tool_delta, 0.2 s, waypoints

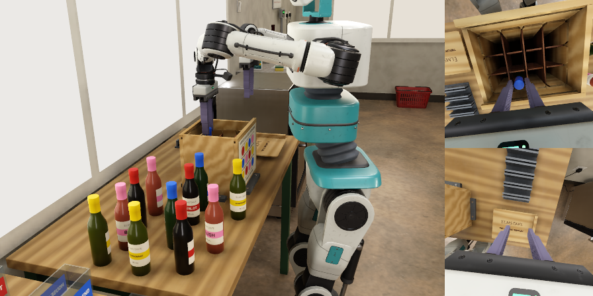R 103 373 1736, 0 100 0, 31 0 95, 50. L -63 427 1400, 0 100 0, -30 0 -95, 33. Base. Camera 614, -1 34 94, 100 3 0

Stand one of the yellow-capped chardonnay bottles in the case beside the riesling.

R500500500 L500500498500500500508 B500500500
